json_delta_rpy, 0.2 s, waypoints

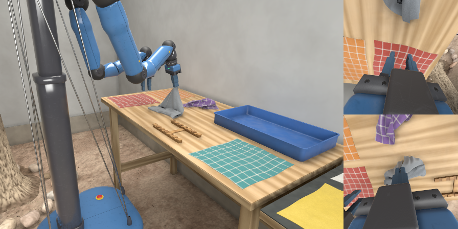R 551 12 164, 24 1 -97, 1 -100 -1, 2. L 457 212 111, -1 0 -100, -100 0 1, 32. Base. Camera -263 -1201 478, 52 79 -32, 84 -54 1

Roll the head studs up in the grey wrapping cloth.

{"right": {"position": {"x": 0.2, "y": 0.1, "z": -0.3}, "grip": 0.00}, "left": {"position": {"x": -0.1, "y": 0.0, "z": 0.1}}, "base": {"forward": 0.0, "left": 0.1, "turn_left": 0.0}}
